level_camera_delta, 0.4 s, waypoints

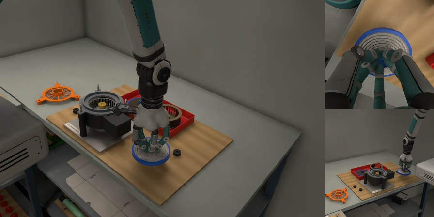R 1 558 666, 0 100 0, 83 0 55, 10, tips 0 -12 145, 9 -2 146, 9 10 146, -9 10 145, -7 -2 147. Base. Camera 652, 4 53 84, 100 -7 0

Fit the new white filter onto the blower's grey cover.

R460415542501506500490t500507496i486503491m489490492r508491494l517503489 B500500500
